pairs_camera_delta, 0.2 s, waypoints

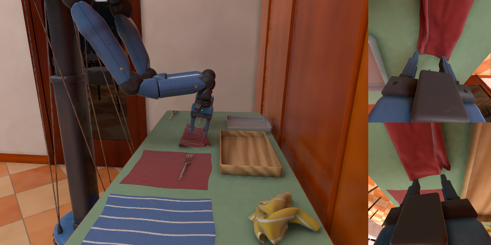R 67 41 1223, -14 94 31, 98 17 -8, 55. L 95 -29 1452, -14 94 30, -98 -17 8, 55. Base. Camera 468, -1 -96 -29

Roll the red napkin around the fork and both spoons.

R: position x=-27 y=-4 z=+0 rotation rx=-0.4 ry=+1.0 rz=-3.2 grip=+8 | L: position x=-25 y=-4 z=+4 rotation rx=-0.4 ry=+1.0 rz=-3.2 grip=+9 | base forward=+0 left=+0 turn_left=+0.0
